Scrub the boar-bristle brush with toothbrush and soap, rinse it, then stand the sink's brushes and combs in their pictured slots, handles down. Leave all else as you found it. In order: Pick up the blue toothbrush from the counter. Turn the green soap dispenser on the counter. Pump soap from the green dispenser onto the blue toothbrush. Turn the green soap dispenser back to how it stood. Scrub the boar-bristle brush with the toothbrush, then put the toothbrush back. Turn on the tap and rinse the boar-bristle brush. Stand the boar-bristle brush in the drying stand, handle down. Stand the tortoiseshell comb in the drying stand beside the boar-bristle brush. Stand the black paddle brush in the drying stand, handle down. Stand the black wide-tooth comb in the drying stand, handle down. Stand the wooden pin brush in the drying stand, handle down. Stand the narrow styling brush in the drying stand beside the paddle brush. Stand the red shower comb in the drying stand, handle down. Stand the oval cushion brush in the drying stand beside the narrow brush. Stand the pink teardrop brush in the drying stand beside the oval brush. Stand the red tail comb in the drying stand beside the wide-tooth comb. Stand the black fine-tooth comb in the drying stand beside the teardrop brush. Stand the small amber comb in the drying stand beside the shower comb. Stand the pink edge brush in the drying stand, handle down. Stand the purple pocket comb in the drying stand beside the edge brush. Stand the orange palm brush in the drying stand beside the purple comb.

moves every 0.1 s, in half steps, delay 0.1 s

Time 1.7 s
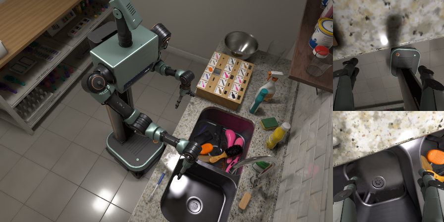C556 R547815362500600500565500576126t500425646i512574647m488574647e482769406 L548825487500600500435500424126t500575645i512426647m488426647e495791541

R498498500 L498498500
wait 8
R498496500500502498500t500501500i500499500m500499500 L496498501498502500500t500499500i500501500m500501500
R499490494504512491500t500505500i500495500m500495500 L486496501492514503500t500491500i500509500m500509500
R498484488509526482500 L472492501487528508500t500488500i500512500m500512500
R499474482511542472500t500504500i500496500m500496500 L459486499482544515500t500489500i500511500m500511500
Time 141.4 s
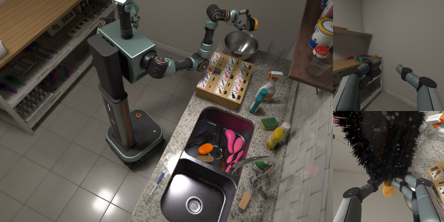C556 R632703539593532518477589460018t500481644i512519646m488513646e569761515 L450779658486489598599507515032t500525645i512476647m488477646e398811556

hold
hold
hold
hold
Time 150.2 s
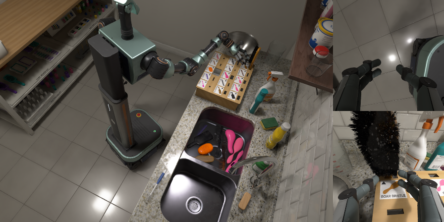C556 R656781545577544453452491413042t500469646i512530647m488529647e555778520 L416948595497599515565513425032t500525645i512476647m488477646e409814564

R472382501538500518500i500503500
R488372488547496522500t500499500
R501372471551490521500
R507386462550484517500
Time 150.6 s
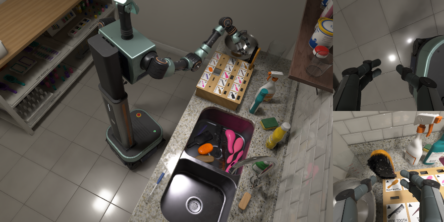C556 R651758546571564469453510412051t500465646i512533647m488534647e559769522 L416948595497599515565513425032t500525645i512476647m488477646e409814564

R505402460544484508500
R500426465533488502500
R496462480518494501500
R499484492
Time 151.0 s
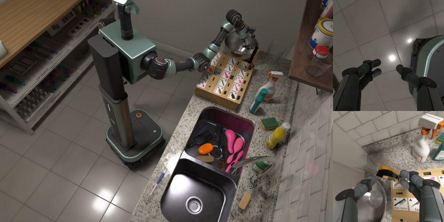C556 R651740539569572495461532414051t500465646i512533647m488534647e570760513 L416948594497599515565513425032t500525645i512476647m488477646e409814564

hold
hold
hold
hold
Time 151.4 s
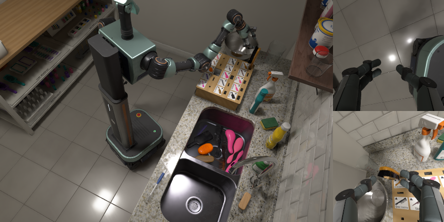C556 R651740539569572496461533414051t500465646i512533647m488534647e571759512 L416948595497599515565513425032t500525645i512476647m488477646e409814564

R498498498 B501500498
B503501492
B508502482
B512503472
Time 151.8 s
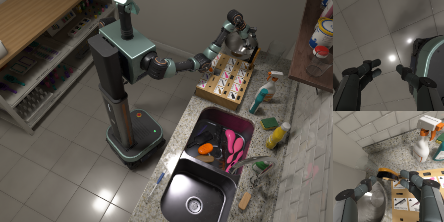C556 R652740537569572495460533415051t500465646i512533647m488534647e571759511 L417948596497599515564513424032t500525645i512476647m488477646e409814565

B516504463
B520505454
B524506447
B527507439
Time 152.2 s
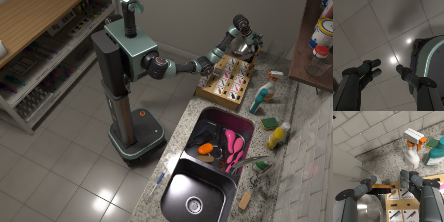C556 R658740520568572487450533420051t500465646i512533647m488534647e575759504 L432948605499599515555513417032t500525645i512476647m488477646e419814574

B530507432
B532507426
B534507421
B536507418
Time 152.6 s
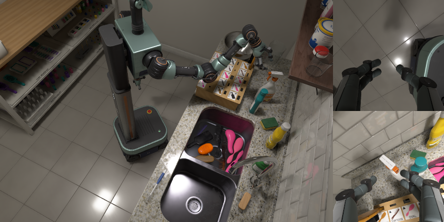C556 R664740489564572474435533431051t500465646i512533647m488534647e579759491 L459948617502599515537513408032t500525645i512476647m488477646e439814589

B536508417
B537508414
B537508414
B538508413
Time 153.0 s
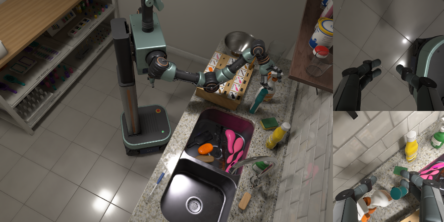C556 R663740450556572459421533449051t500465646i512533647m488534647e581759473 L495948624505599514514513402032t500525645i512476647m488477646e468814601

B536508418
B536507419
B534507423
B531507428
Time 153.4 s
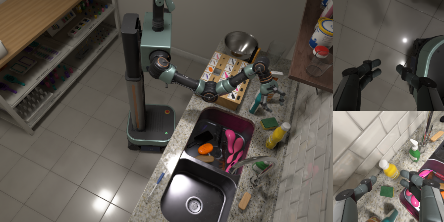C556 R654740414545572448411533469051t500465646i512533647m488534647e579759455 L530948622508599513491513401032t500525645i512476647m488477646e500814606

B528507435
B524506444
B522505450
B518504459
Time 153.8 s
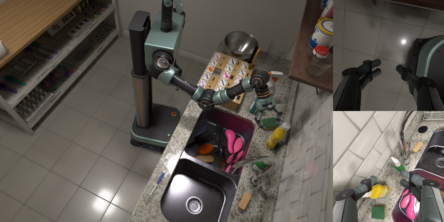C556 R640740388535572440407533485051t500465646i512533647m488534647e574759441 L556948615510599511473513405032t500525645i512476647m488477646e525814605

B514503468
B509503477
B505502487
hold
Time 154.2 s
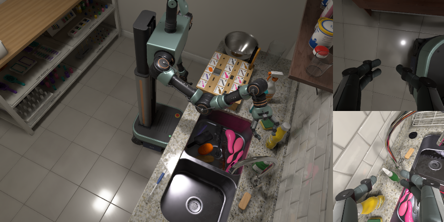C556 R633740377530572438406533493051t500465646i512533647m488534647e570759434 L568948610511599510466513407032t500525645i512476647m488477646e538814602

hold
hold
hold
hold
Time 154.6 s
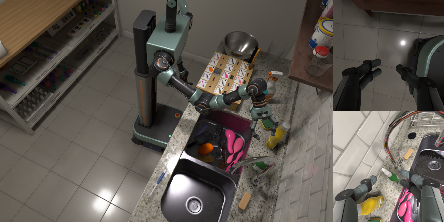C556 R632740377529572438406533493051t500465646i512533647m488534647e570759434 L568948610511599510465513407032t500525645i512476647m488477646e539814602

R498528500505500503500
R496560499511500506500
R493598495518502509500
R491616494522504510500 L498498500
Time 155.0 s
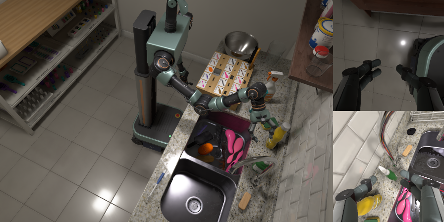C556 R632748376527576441405530495051t500465646i512533647m488534647e568762433 L569948610511599510465513407032t500525645i512476647m488477646e539814602

R486630499526504511500
R482632501529504513500
R477626506529504513500
R473628509529504515500
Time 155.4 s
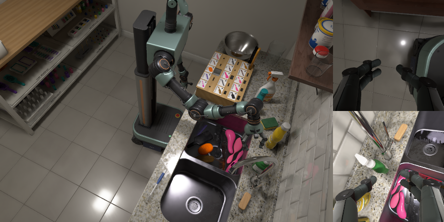C556 R629775376519588456403522503051t500465646i512533647m488534647e562770431 L568948610511599510465513407032t500525645i512476647m488477646e538814602

R468628514531506515500
R464626517531506517500
R461624519529506515500
R459626522527506515500
